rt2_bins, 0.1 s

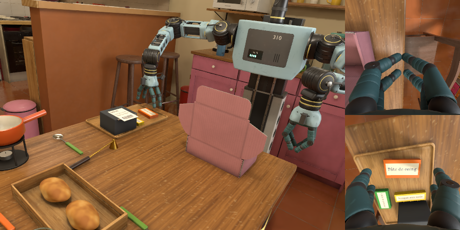R 371 -444 84, 0 0 -100, 22 97 0, 112, tips 19 -66 131, 19 66 131, -19 66 131, -19 -66 131. L 474 245 151, 0 0 -100, 9 100 0, 0, tips 19 6 132, 19 -9 131, -19 -10 131, -19 9 131. Base. Camera 1305 266 521, -79 -47 -39, -55 83 10

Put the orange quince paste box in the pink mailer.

0 128 128 114 128 128 128 0 128 128 128 128 128 128 128 128 128 128 128 128 128 128 128 128 128 128 255 128 128 128 128 128 128 128 129 128 128 127 128 128 128 128
